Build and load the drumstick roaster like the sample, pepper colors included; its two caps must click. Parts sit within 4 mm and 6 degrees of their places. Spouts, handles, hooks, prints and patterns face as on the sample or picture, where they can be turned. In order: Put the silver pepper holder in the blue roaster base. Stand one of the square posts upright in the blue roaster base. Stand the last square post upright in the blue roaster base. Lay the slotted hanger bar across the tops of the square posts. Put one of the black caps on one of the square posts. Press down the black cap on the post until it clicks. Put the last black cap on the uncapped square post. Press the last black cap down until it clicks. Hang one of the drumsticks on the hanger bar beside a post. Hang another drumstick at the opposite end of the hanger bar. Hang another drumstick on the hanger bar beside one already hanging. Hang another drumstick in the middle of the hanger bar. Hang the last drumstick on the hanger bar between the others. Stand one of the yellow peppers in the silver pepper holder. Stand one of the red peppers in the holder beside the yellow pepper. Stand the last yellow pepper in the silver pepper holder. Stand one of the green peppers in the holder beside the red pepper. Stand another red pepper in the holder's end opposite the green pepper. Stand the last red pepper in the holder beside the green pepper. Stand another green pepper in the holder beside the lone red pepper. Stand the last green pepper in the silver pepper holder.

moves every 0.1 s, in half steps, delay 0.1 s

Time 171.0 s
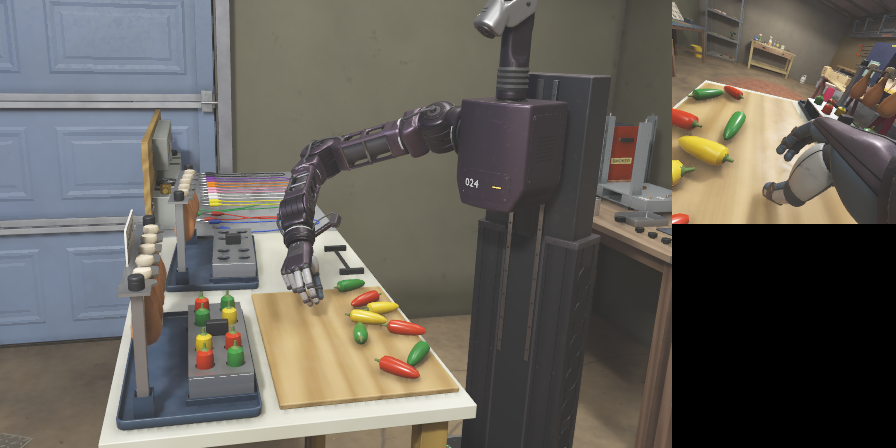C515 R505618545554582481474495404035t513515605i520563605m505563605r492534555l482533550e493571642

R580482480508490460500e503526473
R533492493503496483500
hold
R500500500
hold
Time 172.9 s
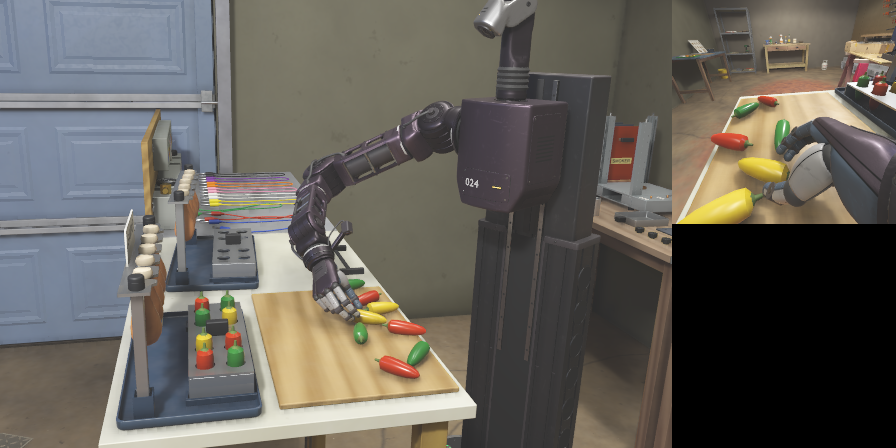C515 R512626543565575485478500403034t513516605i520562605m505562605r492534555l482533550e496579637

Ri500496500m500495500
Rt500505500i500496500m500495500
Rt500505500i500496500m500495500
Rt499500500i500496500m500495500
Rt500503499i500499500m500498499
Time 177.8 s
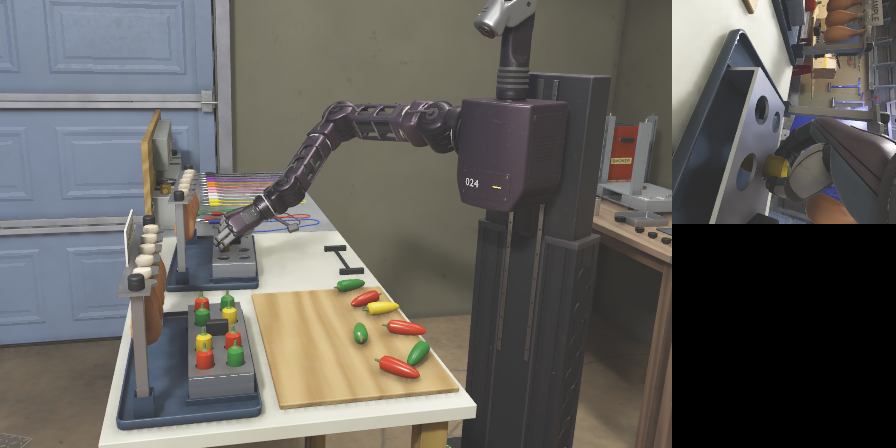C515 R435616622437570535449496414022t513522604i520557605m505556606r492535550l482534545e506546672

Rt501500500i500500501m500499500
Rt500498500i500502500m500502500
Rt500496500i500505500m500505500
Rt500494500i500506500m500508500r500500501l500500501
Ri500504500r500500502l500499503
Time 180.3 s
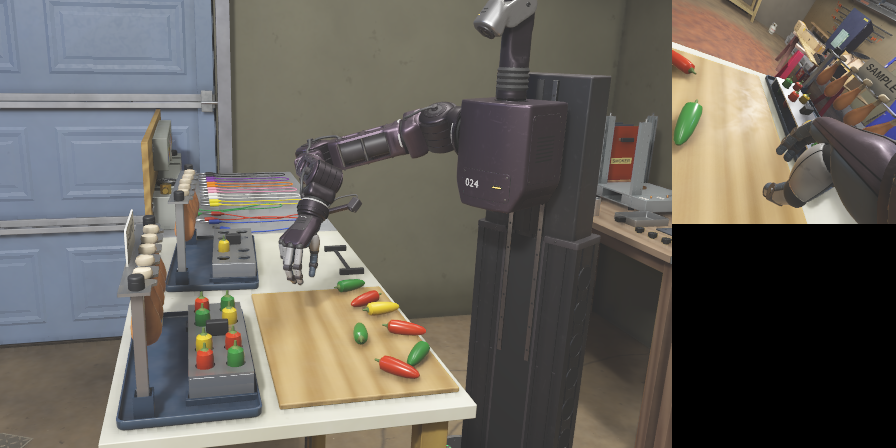C515 R493608539515598490446500416035t513515605i520563606m505563606r492533556l482533550e490569632

R577506385476500462500
R579506383476500462500
R579506383477502464500
R579506385477502464500
R576510387477502466500
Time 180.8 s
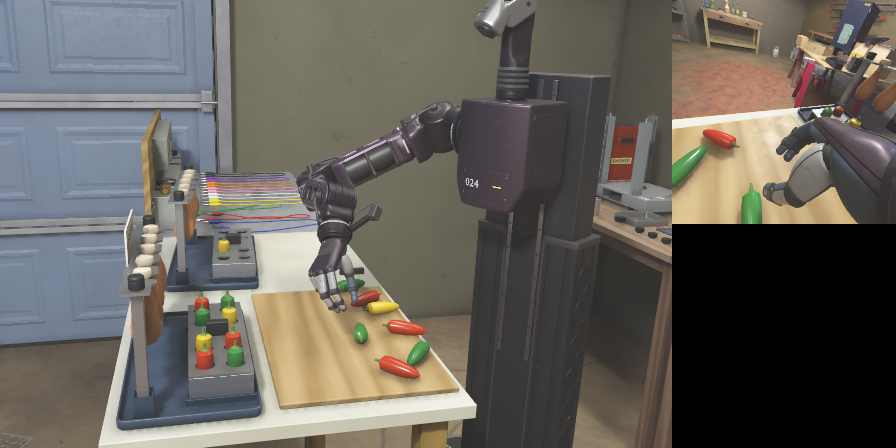C515 R513610509545585472445501416035t513515605i520563606m505563606r492533556l482533550e494580610

R571518394478502470500
R557528417483502477500
R535536450489500488500
R516534478e515514485
R505520493
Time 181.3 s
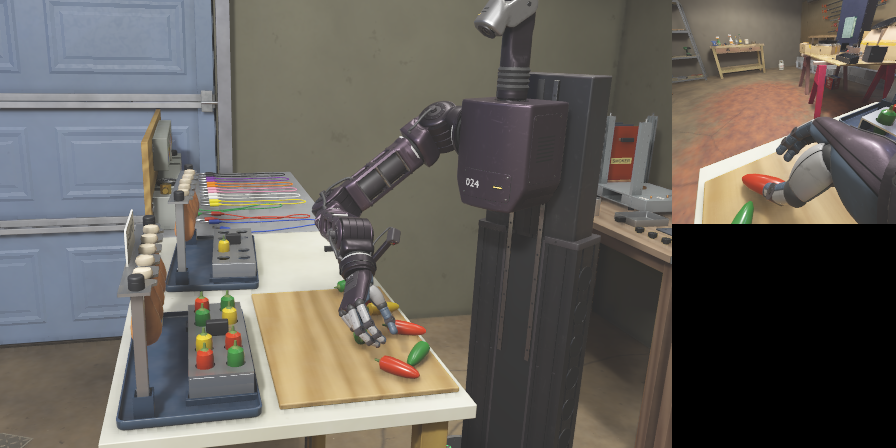C515 R523616494556575464445501416035t513515605i520563606m505563606r492533556l482533550e503588597

hold
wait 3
R502498502
hold
hold
hold
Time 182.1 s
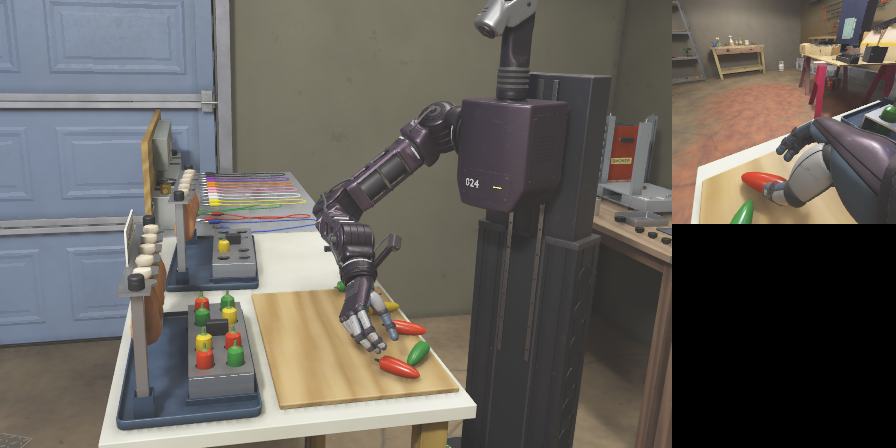C515 R523616494555575464445500416035t513515605i520563606m505563606r492533556l482533550e503588597

R504514501
R504526501500498500500
R504538501
R502542502
R502536502
R502524500t500505500i500494500m500494500
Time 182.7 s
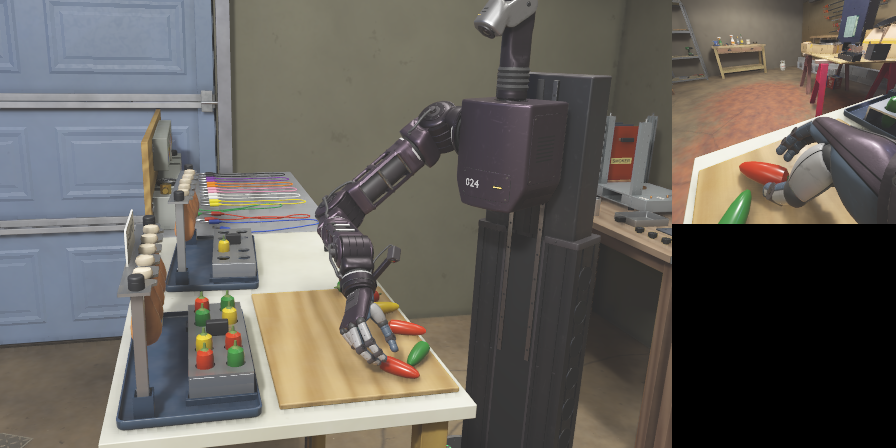C515 R523624495556575464446500416035t513515605i520563606m505563606r492533556l482533550e505591597

R504512499
Rt500505500i500494500m500494500
Rt500505500i500494500m500494500
Rt500505500i500494500m500494500
Rt500500499i500499500m500494500
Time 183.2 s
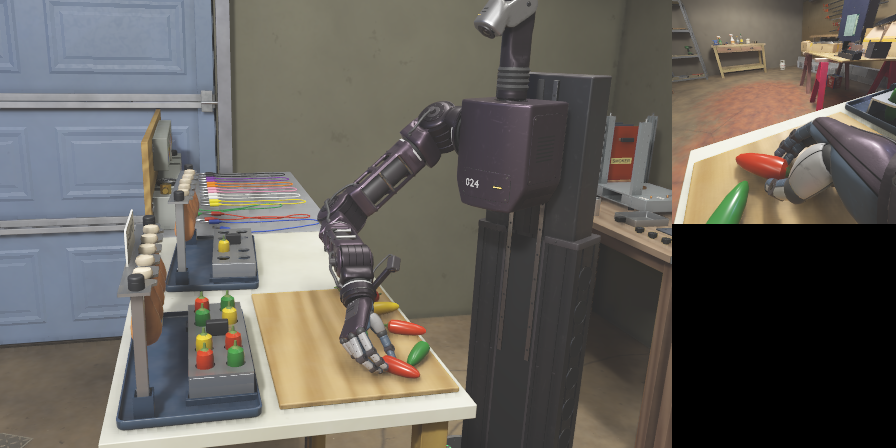C515 R524626495556575464446500416023t513520605i520556606m505555606r492533556l482533550e506592597

Rt500505499i500497499m500498499r500500499
Rt501509498i500497498m500498498r500500498l500500498
R502496500r500500497
R500480500i499496499m500497498l500500498
R497460507r500500497l500500498
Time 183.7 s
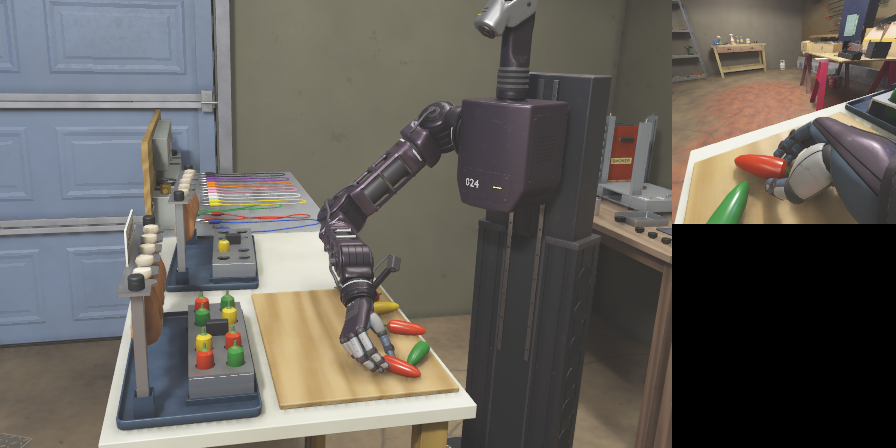C515 R524626495556575464446500416022t513521604i520555605m505554605r492533553l482533548e505592597

R484440532503498506500
R465432562507496513500
R449440592512494522500r499501499l500501499
R438456610518492531500e447438584
R433468617519490537500e453434593
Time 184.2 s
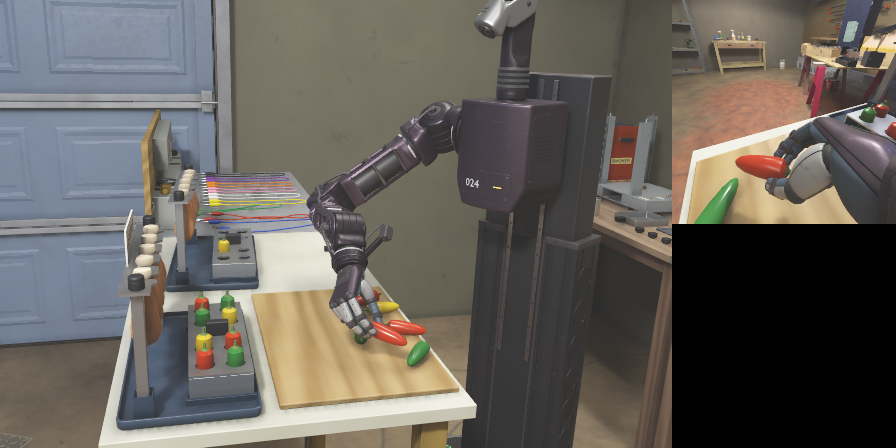C515 R514612511546584472448499414021t513521605i520555606m506554605r492534551l482533546e495582610

R434476621519490537500r500501499l500501499e464436597
R434480621519490537500
R433480623519490537500
R434480621520490539500
R434482623518490539500
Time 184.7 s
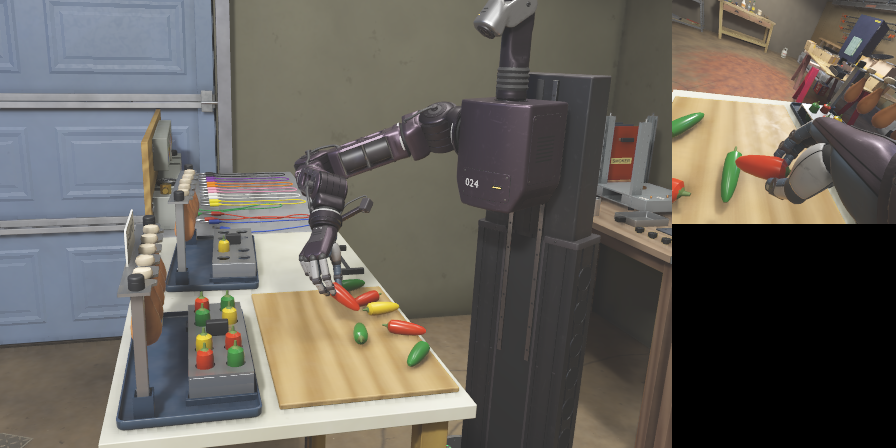C515 R497607538521597487455498411021t513521605i520555606m506554605r492535550l482534545e490567635

R434482621518490539500
R433482623516490540500
R432482621516490540500
R434482621514490538500
R434482621514490538500
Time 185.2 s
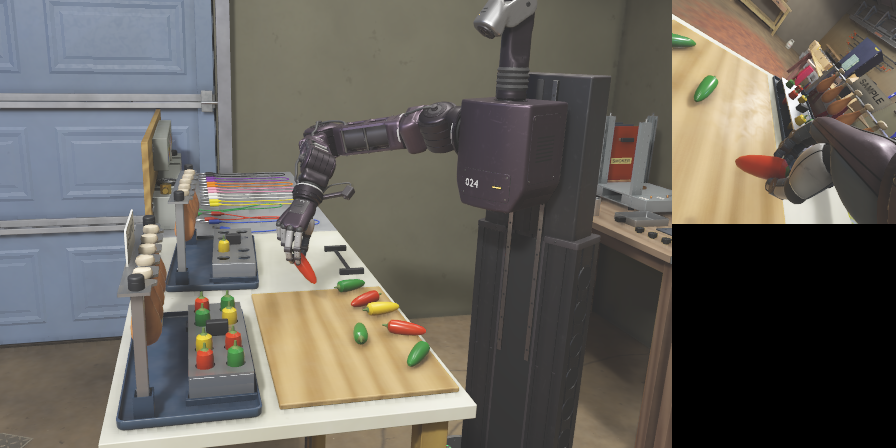C515 R478603572485599501465496407021t513521605i520555606m506554605r492535550l482534545e497553660

R434482621512490540500
R436484619512492540500
R434484621512492540500
R434486621512492540500
R434488619510492539500e562452547
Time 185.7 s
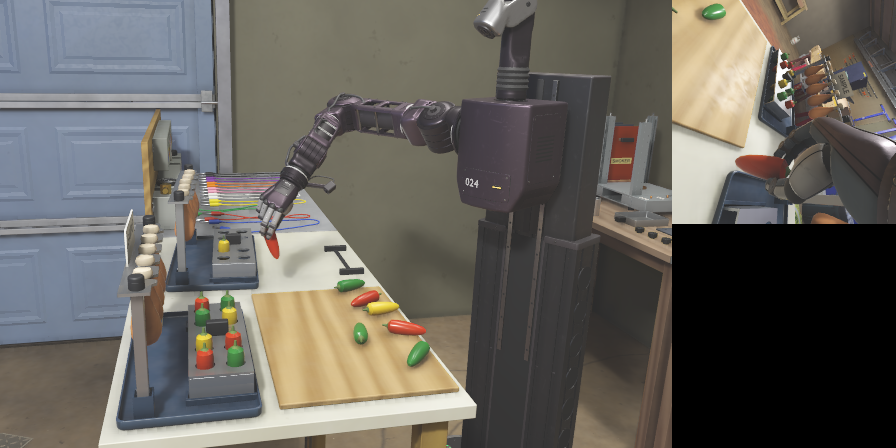C515 R462599600455589508473495404021t513521605i520555606m506554605r492535550l482534545e513536678

R436496612507492535500
R442508601506494529500
R463526569506496519500
R480536534504498509500
R494526509
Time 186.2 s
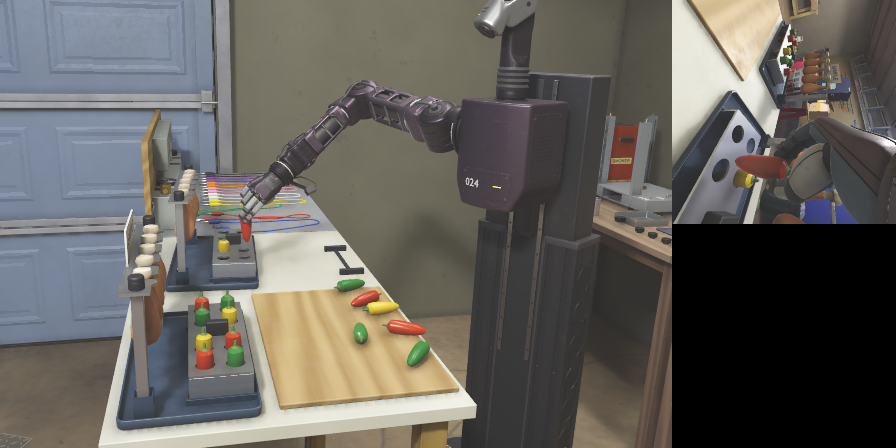C515 R448601624434575509480494402021t513521605i520555606m506554605r492535550l482534545e521535684

R498510500
R501500496500500500500
hold
R502500498
hold
hold
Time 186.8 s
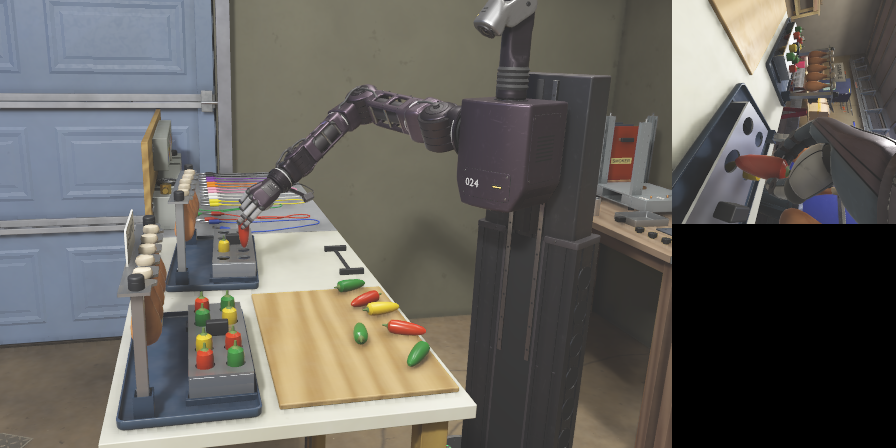C515 R447603624434574509480494402021t513521605i520555606m506554605r492535550l482534545e520537684

R499516496502500502500
R496536493507500503500
R496550493
R499554496504500501500
R502546498
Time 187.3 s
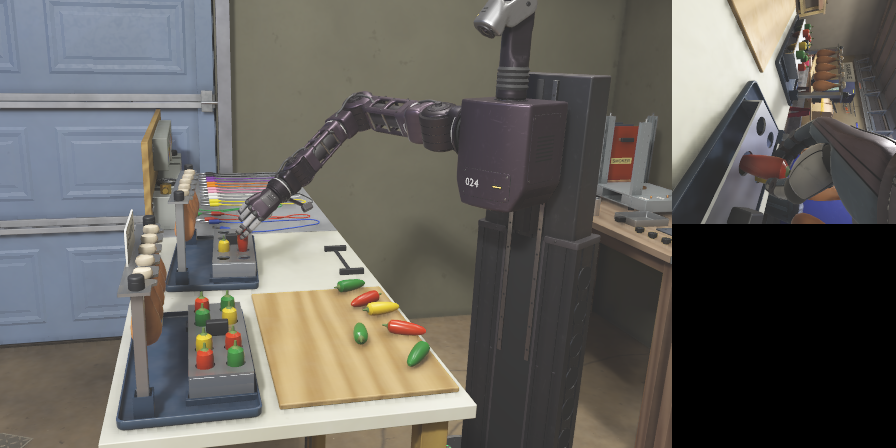C515 R447613624433573511480497402021t513521605i520555606m506554605r492535550l482534545e518543682

R502534498
R502518498
R502506500m500498500
hold
hold
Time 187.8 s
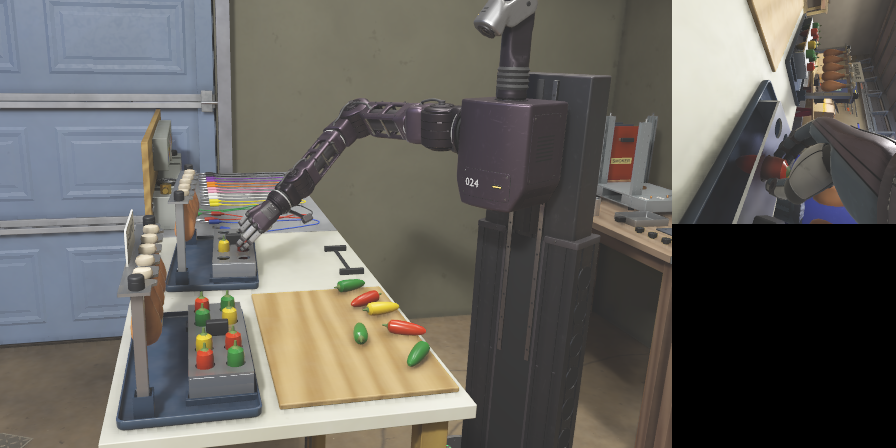C515 R447616624433573511480497402021t512521604i520555606m506554606r492535550l482534545e517545682

hold
Rt501504499i500498499m500498499
Rt501500500i500500501m500500499
Rt500498500i500502500m500502500
Rt500496500i500504500m500505500
Rt500493500i500508499m500509500r500500501l500500501
Rt501495500m500508500r500499502l501499502
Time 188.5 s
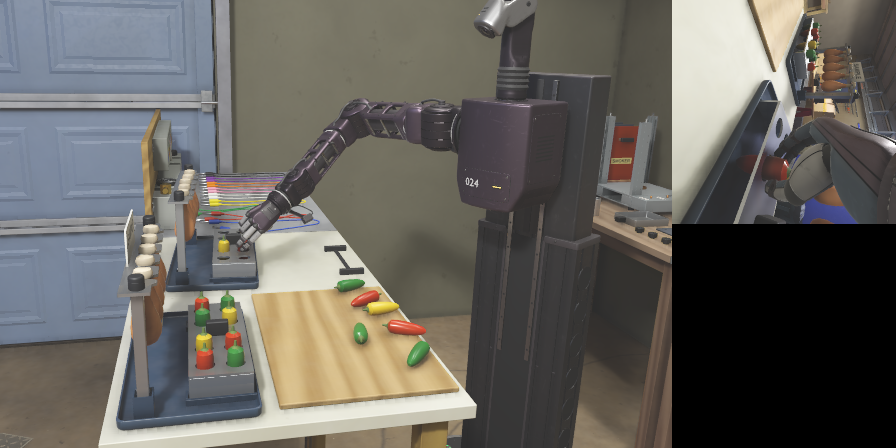C515 R447616624433573512480497402033t512515605i520561605m506561605r492535550l482534545e517545682

Rt501498500i500504500m500504500r500498503l500499503
Rt500501500r500498503l500500502
R504488497t500501500r500499502l500500501
R509470496t500501500r500500502l500500501
R518442497l500500501
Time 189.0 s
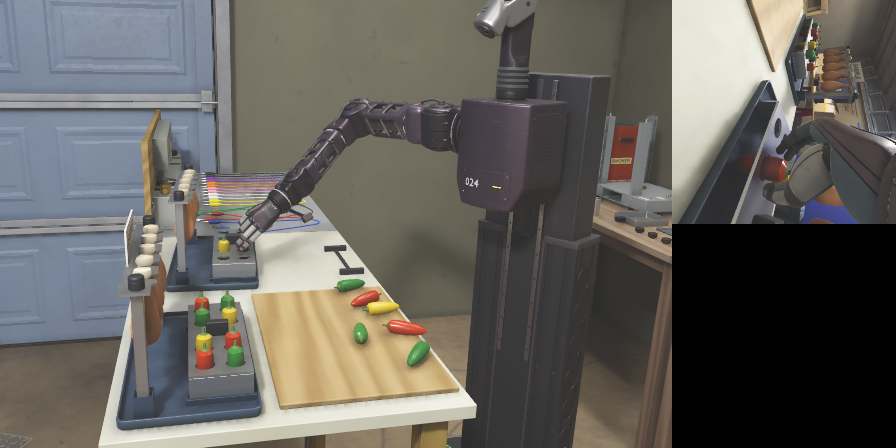C515 R448613624433573512480497402036t513515604i520563605m506563605r492533554l482534548e518544682

R526410495l500500501
R529384492r500501501
R529366492l501499501
R527362491500500500500e543400502
R525366491
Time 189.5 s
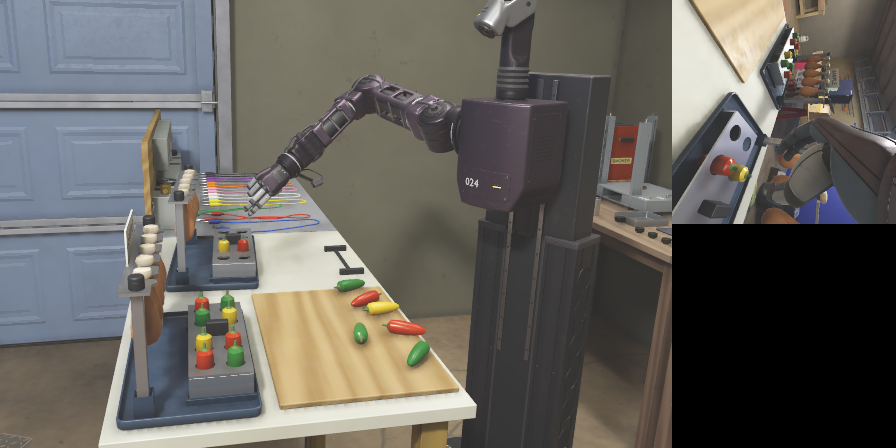C515 R455583623433573512480498402036t513515604i520563605m506563605r492534555l482533550e527524685

R522386489
R517416491
R509448492
R503478495
hold
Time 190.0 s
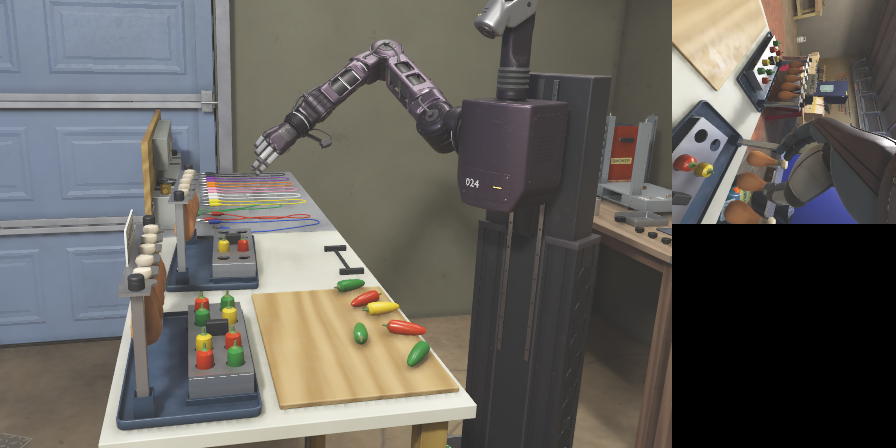C515 R458568621433573512480498402036t513515604i520563605m506563605r492534555l482533550e533507681

hold
hold
hold
R501500496
hold
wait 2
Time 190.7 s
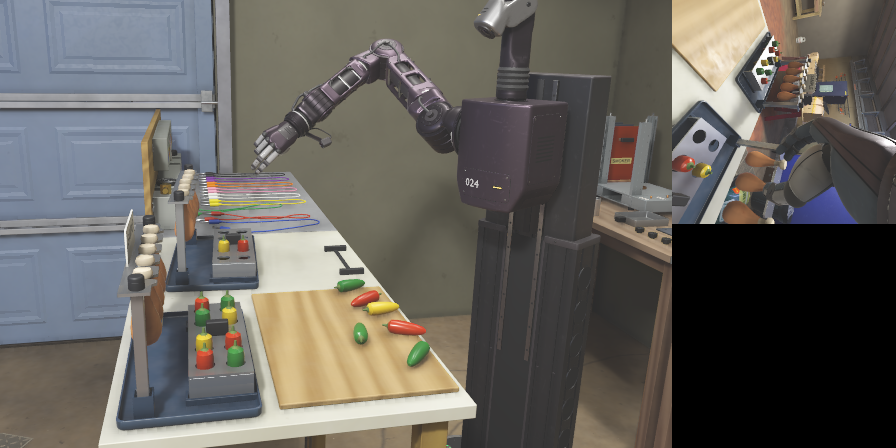C515 R457568621433573512480497402036t513515604i520563605m506563605r492534555l482533550e533507681

hold
R499508496499502496500
R495524495496506491500e483522505
R493544493491508483500e473540509
R493562487489510476500e463556509
R498580478488512468500e452568503
R507596462488510460500e442582497
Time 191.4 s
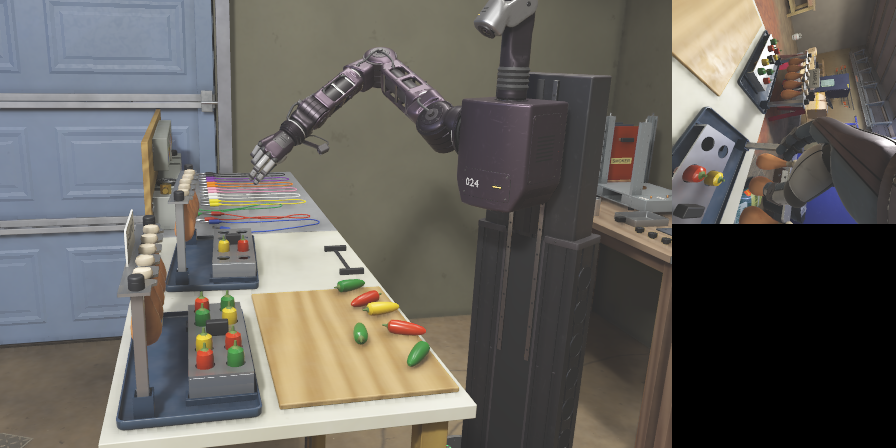C515 R457578620444582511474495404036t513515604i520563605m506563605r492534555l482533550e526518682

R517610444488506451500e434590486
R532618424489500445500e425602470
R550618403492494438500e422604458
R571610384494486436500
R589594372496476436500
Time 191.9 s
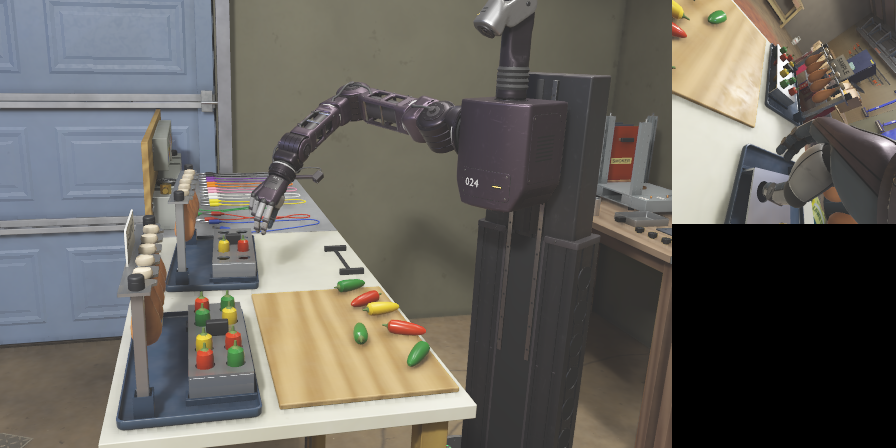C515 R467609599492600503472500404036t513515604i520563605m506563605r492534555l482533550e508542674

R604576367497468435500e429588408
R617554367500460437500e432574391
R620532373501456443500e440560383
R620514385502454449500e453550383
R613498402501456455500e465540387
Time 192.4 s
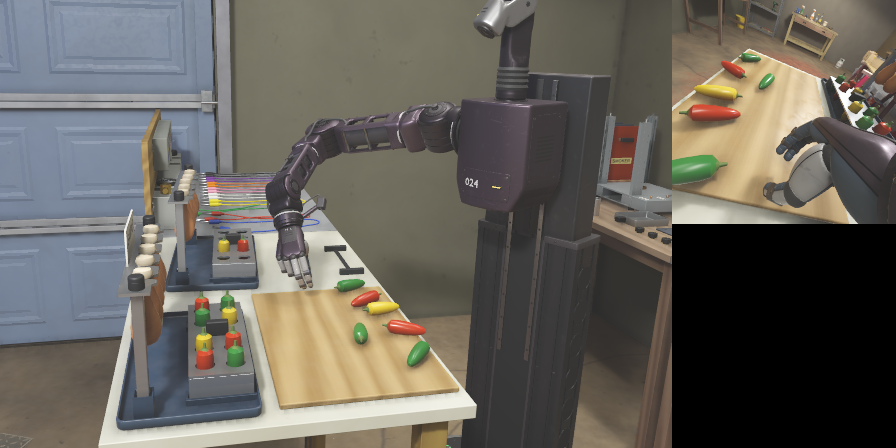C515 R493622571537592507504507400036t513515604i520563605m506563605r492534555l482533550e492560647

R604488418501456461500e473522393
R591482435500460467500e481514404
R575480448501468473500e488508419
R558480462502474479500e494506436
R540486476501482485500e497502456
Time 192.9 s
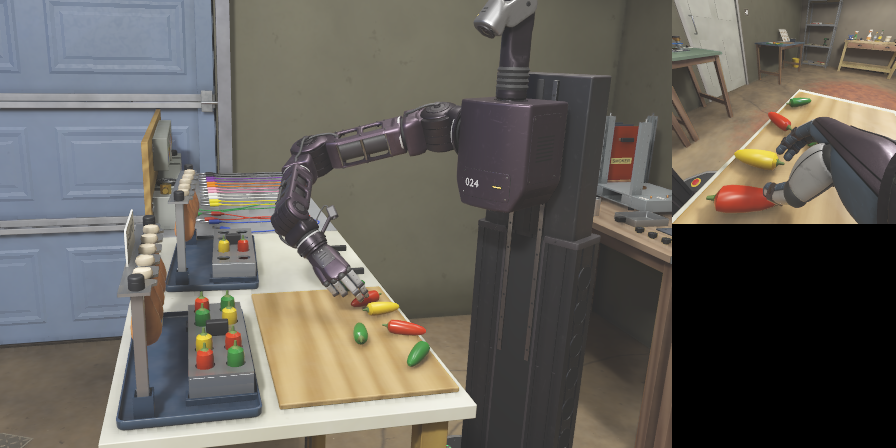C515 R517618554558578525538502407036t513515604i520563605m506563605r492534555l482533550e487564624

R524492487501490494500
hold
R506498499500500500500
hold
hold
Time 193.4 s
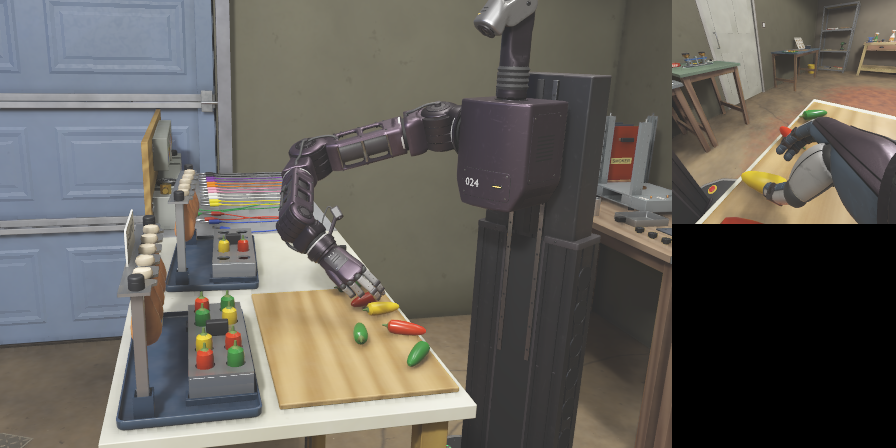C515 R521616552560575529544500410036t513515604i520563605m506563605r492534555l482533550e487564621

R500500500500500500500
hold
R502502500
R502514502
R503528504500502500500
R503540504
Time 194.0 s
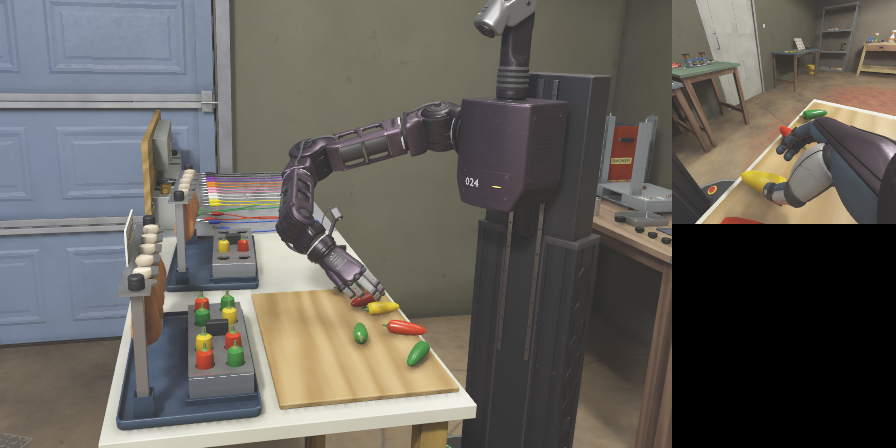C515 R521619552560575529543500410036t513515604i520563605m506563605r492534555l482533550e488565621

R502542502
R502534500500502502500
R502522498t500505500i500495500m500495500
R502510500
Rt500505500i500494500m500495500
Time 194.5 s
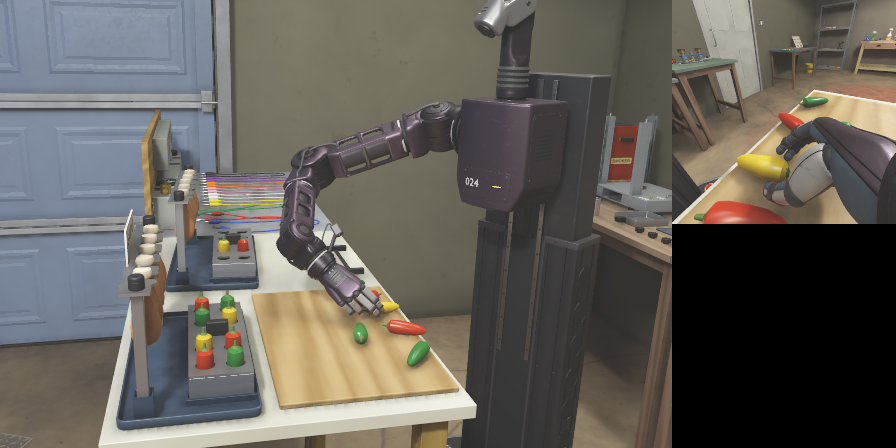C515 R521626552560575528542500409031t513517605i520561606m506561605r492534555l482533550e489569620

Rt500504500i500494500m500495500
Rt500504500i500494500m500495500
Rt500499500i500499500m500495500
Rm500494500
R502500500t500505499i499496499m500499499
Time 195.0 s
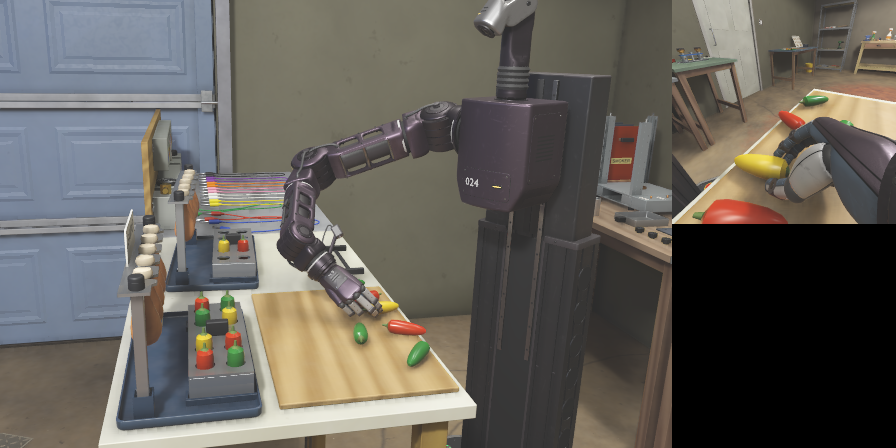C515 R521626552560575528542500409024t513519605i520556606m506554606r492534555l482533550e489569620

R502496500t501510498i499494499m500499499r500500498l500500498
R500478500t500508499i500496499
R495456507498500502500r500500497l500500498
R476436533496504509500l500501498e488450553
R453430564491510518500t501506499
